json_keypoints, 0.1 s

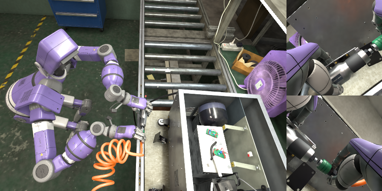R 632 -331 877, 74 -19 -65, 66 0 75, 12, tips 15 32 124, 20 58 125, 4 59 126, -13 57 122. L 645 -182 869, 34 0 -94, -93 11 -34, 35, tips 15 -22 124, 21 -71 125, 4 -71 125, -13 -72 122. Camera 599 -615 1689, 4 56 -83, 100 0 5
{"right": {"points": [544.1, -307.4, 955.0, 621.9, -330.6, 865.2, 642.8, -330.5, 888.8], "thumb": [15.1, 31.8, 124.0], "index": [20.3, 57.8, 125.1], "middle": [3.6, 58.7, 125.8], "ring": [-12.6, 57.1, 122.5]}, "left": {"points": [604.0, -182.8, 981.5, 619.5, -179.5, 859.5, 670.4, -185.3, 878.0], "thumb": [15.2, -21.7, 124.1], "index": [20.7, -71.1, 125.2], "middle": [4.0, -71.3, 125.3], "ring": [-12.8, -71.9, 121.8]}}

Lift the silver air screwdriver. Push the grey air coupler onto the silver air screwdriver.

{"right": {"points": [543.7, -306.6, 954.2, 625.4, -329.8, 868.8, 638.7, -329.8, 884.0], "thumb": [16.7, 50.5, 117.9], "index": [20.0, 48.4, 121.6], "middle": [4.1, 53.1, 123.4], "ring": [-12.7, 54.2, 121.6]}, "left": {"points": [603.0, -182.8, 984.0, 625.6, -180.2, 864.6, 662.5, -184.4, 878.0], "thumb": [16.1, -58.1, 110.3], "index": [19.9, -49.3, 119.0], "middle": [3.9, -59.7, 121.9], "ring": [-12.4, -66.2, 120.6]}}
